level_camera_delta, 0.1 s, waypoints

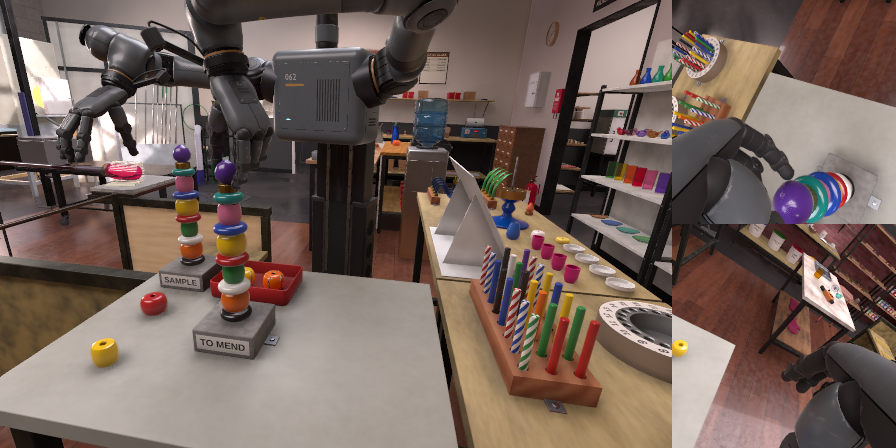R -472 93 729, 0 100 0, -43 0 -90, 96, tips 17 -13 122, 29 106 123, 6 107 125, -18 107 121. L -164 91 548, -28 91 29, -75 -40 53, 28, tips 17 -15 123, 26 -76 125, 6 -44 74, -13 -40 66. Camera 401, 1 31 95, 100 -3 0

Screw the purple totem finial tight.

R499500500500500500500 L498500503500421500499t500499500i500500500m500500501r500500500
